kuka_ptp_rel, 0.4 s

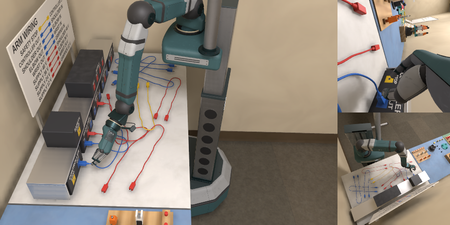R joints -69 71 94 -43 -46, 300 596 871, 56 28 -78, -25 96 16, 18, tips 15 24 124, 15 70 125, 7 44 72. Torso joints 798. Base. Camera -164 1292 1814, 18 -73 -66, -97 -25 1

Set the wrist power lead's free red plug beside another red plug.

PTP_REL {A1 -0.10, A2 0.72, A3 -2.21, A4 0.14, A5 25.04}
GRIP(17.8)
SET_middle({middle_x -0.6, middle_y -0.3, middle_z 3.0})
